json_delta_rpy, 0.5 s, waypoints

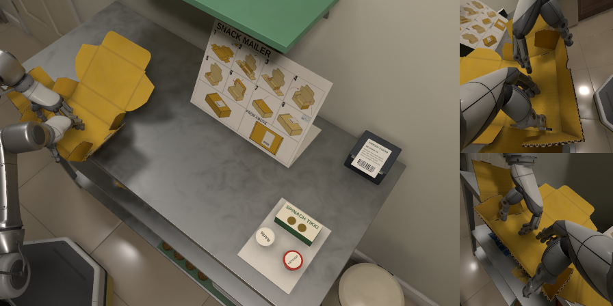R 463 -10 898, -1 9 -100, 92 40 3, 104, tips 9 -12 132, 25 113 135, 7 112 136, -11 113 131. L 495 105 874, -12 11 -99, -48 87 15, 49, tips 13 -19 134, 25 -83 135, 6 -86 136, -11 -84 131. Base. Camera 278 -821 1872, 41 33 -85, 62 -78 0

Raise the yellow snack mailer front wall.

{"right": {"position": {"x": 9.7, "y": -3.9, "z": -17.1}, "rotation": {"roll": -5.8, "pitch": 17.8, "yaw": -2.3}, "grip": 0.92, "thumb": {"thumb_x": 1.0, "thumb_y": 10.0, "thumb_z": 3.0}, "middle": {"middle_x": 0.0, "middle_y": 0.1, "middle_z": 0.0}, "ring": {"ring_x": 0.0, "ring_y": 0.1, "ring_z": 0.0}}, "left": {"position": {"x": -3.2, "y": 0.8, "z": -9.8}, "rotation": {"roll": 0.7, "pitch": 1.4, "yaw": -0.4}, "grip": 0.53, "thumb": {"thumb_x": -0.2, "thumb_y": 0.1, "thumb_z": 0.0}, "index": {"index_x": 0.0, "index_y": -0.1, "index_z": 0.0}, "middle": {"middle_x": 2.3, "middle_y": -9.7, "middle_z": 3.8}, "ring": {"ring_x": 0.0, "ring_y": -0.2, "ring_z": 0.0}}, "base": {"forward": 0.0, "left": 0.2, "turn_left": 0.0}}
